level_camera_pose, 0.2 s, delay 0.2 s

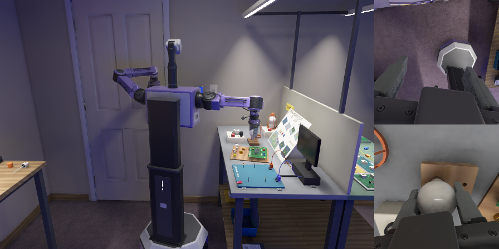R 508 659 1899, 1 100 0, 20 0 -98, 57. L -288 407 2232, 0 100 0, 94 0 -33, 94. Base. Camera 731, 0 29 96, 100 1 0
R627665725501600500520500402057 L428602808500600500594500467094 B500500500

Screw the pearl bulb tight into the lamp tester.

R626656726500600501522501402055
